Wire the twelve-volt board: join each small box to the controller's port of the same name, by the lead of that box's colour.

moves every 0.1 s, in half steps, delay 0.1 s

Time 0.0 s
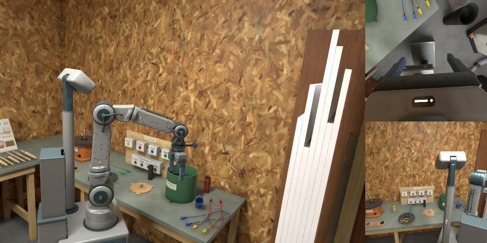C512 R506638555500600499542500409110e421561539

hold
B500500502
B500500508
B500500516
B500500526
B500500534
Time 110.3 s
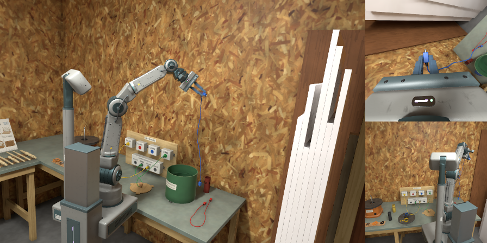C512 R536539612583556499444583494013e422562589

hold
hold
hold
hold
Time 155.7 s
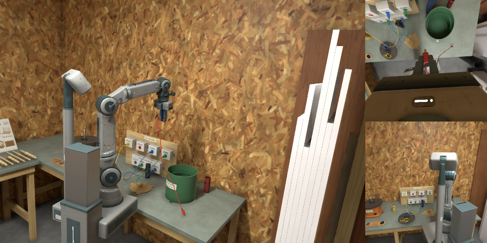C512 R479590651506598518583505444013e409561588

R401508601493498492500
R398510601494498491500
R396516600496498492500
R396524597499498492500
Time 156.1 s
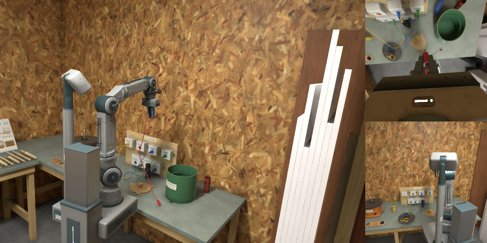C512 R458592671513598513584497445013e409561591

R400534595499500492500
R403548595499500492500
R407560593498500493500
R417578585499498494500
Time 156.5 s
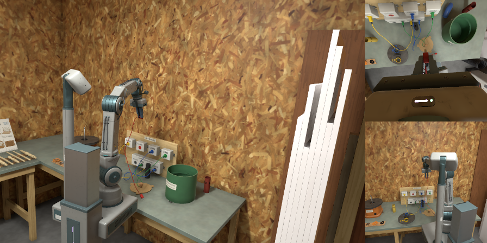C512 R437598691519598512584490446013e416562599

R427592582501498496500
R437606575
R448616571501500498500
R458626563502500497500
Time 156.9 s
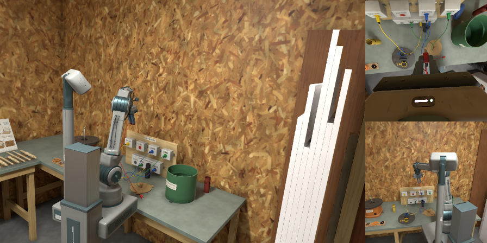C512 R421616708522597511584487447013e423565614

R466630559505500496500e521530573
R474634558510500497500
R481636556514500501500
R485638554517500500500
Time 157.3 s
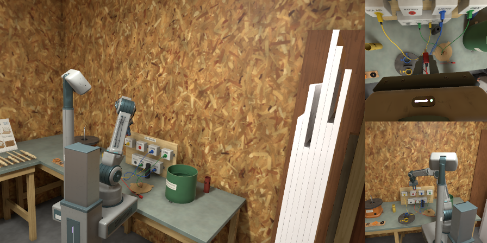C512 R413642720524596514584487447013e426571629

R488638553519500501500
R495638554520500500500
R499638552520500500500e500546567
R502636551517500500500
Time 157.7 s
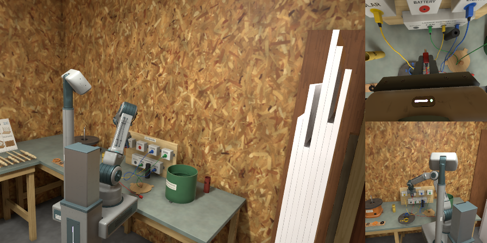C512 R410670731524594526584493446013e426578642

R506634552514500501500
R513620550510500500500
R518602546
R522580544
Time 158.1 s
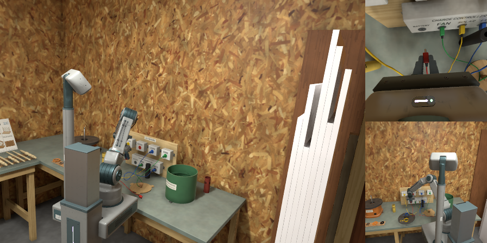C512 R409697741523591534584499446013e425590656

R521562538
R515534524
hold
hold
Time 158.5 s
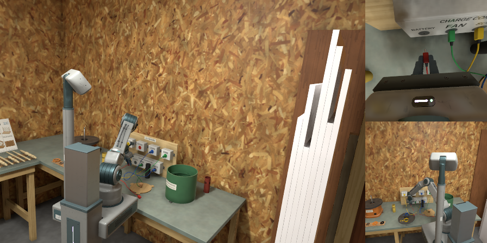C512 R413710748523591535584499445013e424600665

hold
hold
hold
R501498498502500501500
hold
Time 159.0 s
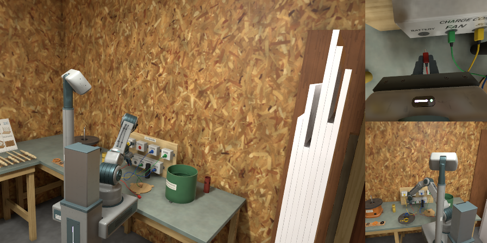C512 R413710748524591535584499445013e424600665

hold
hold
R511500516
R522500531e519522514
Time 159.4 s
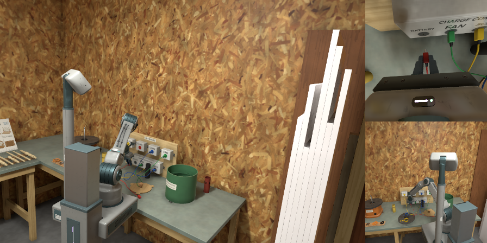C512 R413709748523591536584500446013e425599665

R525500536e523526517
R521500533
R517498527
R518500526
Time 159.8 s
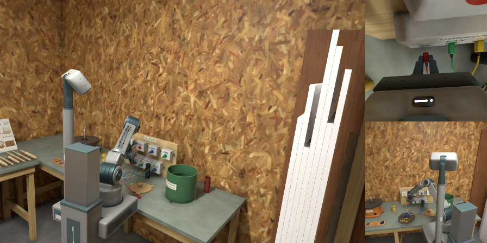C512 R417709755523591536584500445013e428603667

R518500526
R520498527
R518498523
R511498516
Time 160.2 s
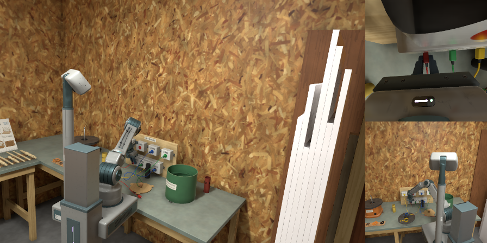C512 R419710759523591534584500445013e430607669

R505498504
R499498492
R497498490
hold
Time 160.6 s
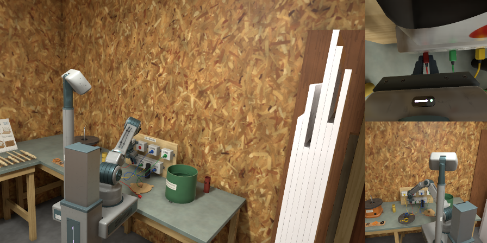C512 R419710759522591536584501446013e429606669

R499498492
hold
hold
R502498494498502499520
R501498496
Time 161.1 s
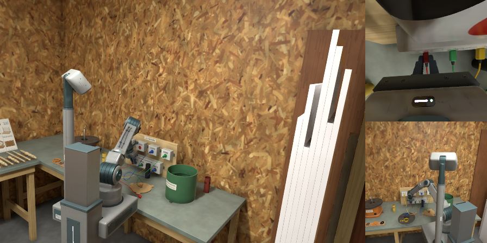C512 R419710759523590537584501446013e429605668

R501498498498500499500
hold
R503500500
hold
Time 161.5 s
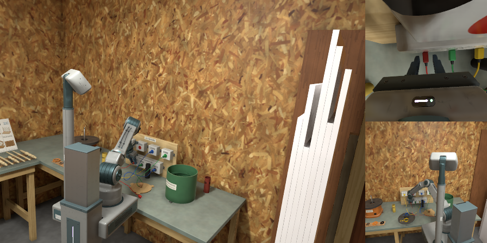C512 R419710758523590536584500446033e429606669

hold
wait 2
R493476490
R485452476
R477430451500504500500
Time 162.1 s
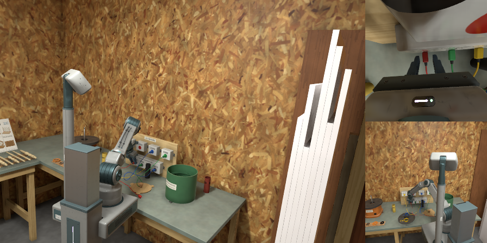C512 R418707757523590536584500446033e428602666

R473430425500508500500e490426440
R472438400500522500500e478422432
R478452385501538498500e467426431
R489466380501552498500
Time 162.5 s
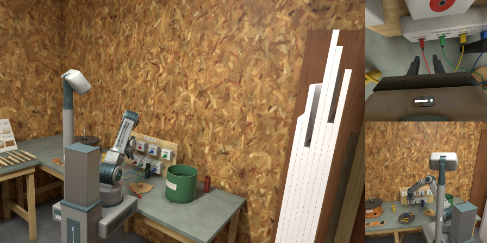C512 R413694741527590534578500438033e424587653

R499476380501558498500
R511482381501562498500
R517486383501564498500
R523490388500566497500
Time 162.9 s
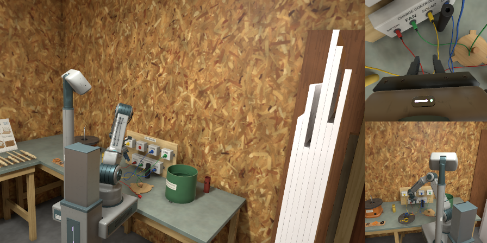C512 R413689720538589524553500415033e418579644

R529494390500566497500
R534496391500566497500
R537500393500568497500
R540504395500568497500
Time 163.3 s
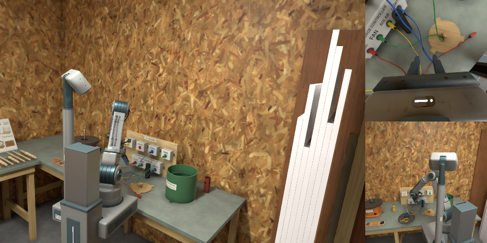C512 R419687698546589505511501401033e415573636

R545510396498566499500e514488478
R549516397497564498500e519490481
R553524398497562498500e521494485
R557534400497558498500
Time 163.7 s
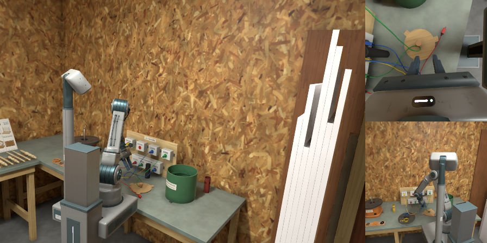C512 R428689677545588484465500406033e417571631

R563540402500554497500
R564550410500542497500
R561556421498530499500
R548552441
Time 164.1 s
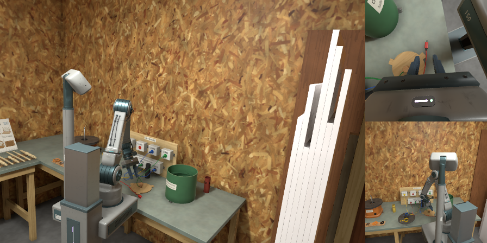C512 R441698655537587466432500427033e423571631

R534542461500506500500
R516524482
R506510495
hold
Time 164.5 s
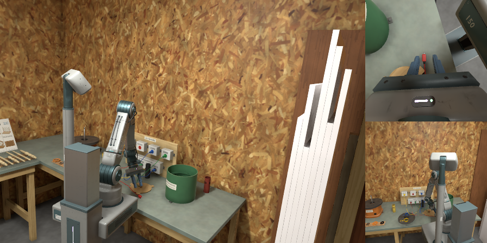C512 R447705648535587464428500430033e425573634

hold
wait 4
R499500502
hold
hold
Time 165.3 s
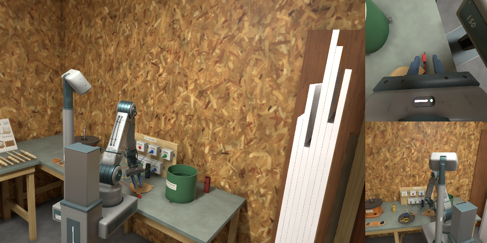C512 R447706648535587464429500430033e425573634

hold
R501516506500502500497
R502534511500506500500
R503554512500508500500
R506562509500508500497e490544567
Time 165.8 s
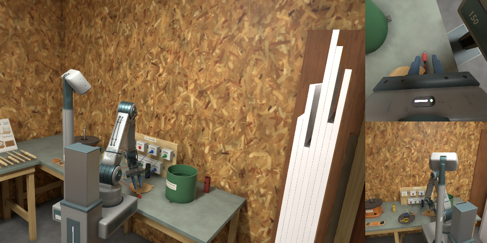C512 R447710650534587463427500432030e427578641

R507558500500506500500e476542562
R511548496e472534549
R510532493e479524532
R508520493e485516521
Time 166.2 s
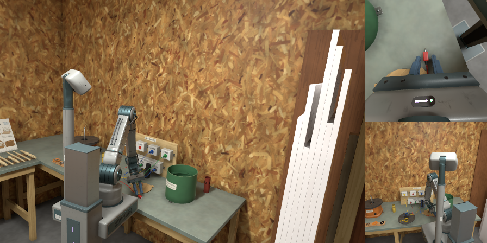C512 R449720650533586462424500435027e423584650

R504510495
hold
hold
R500500500500500500472
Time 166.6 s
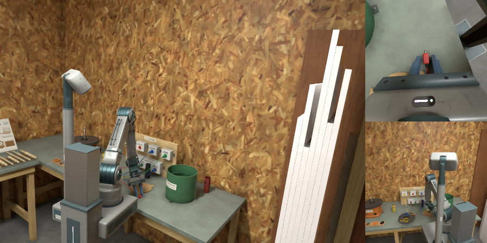C512 R450723649533587462424500435027e421586653

hold
hold
hold
hold
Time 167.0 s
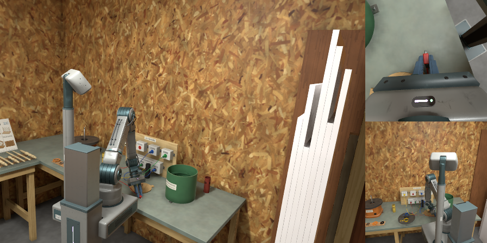C512 R450723649533587462424500435013e421586653

hold
hold
hold
hold
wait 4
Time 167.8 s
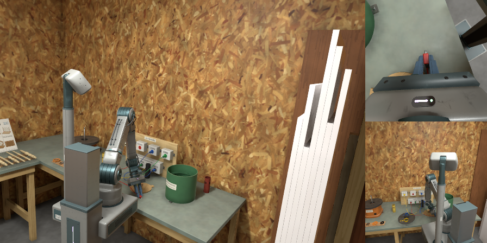C512 R450723649533587462424500435013e421586653

hold
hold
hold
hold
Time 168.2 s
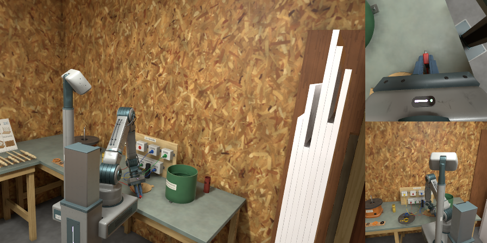C512 R450723649533587462424500435013e421586653

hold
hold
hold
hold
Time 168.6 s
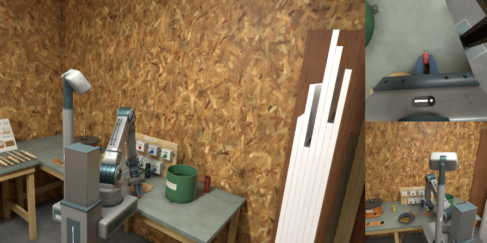C512 R450723649533587462424500435013e421586653

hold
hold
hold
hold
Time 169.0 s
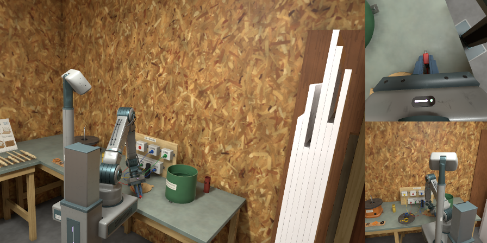C512 R450723649533587462424500435013e421586653

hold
R500494500
R499474502e487480478
R496446505500498500500e472462457
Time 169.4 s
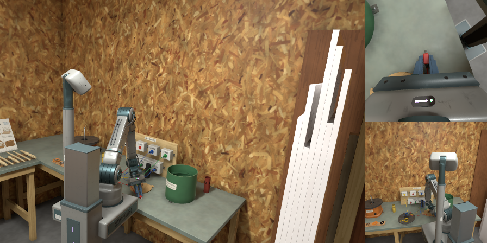C512 R450722649533587462424500435013e420585651

R493414512500492500500e468442426
R492390521500484500500
R490378530500472500500
R488376536500460500500
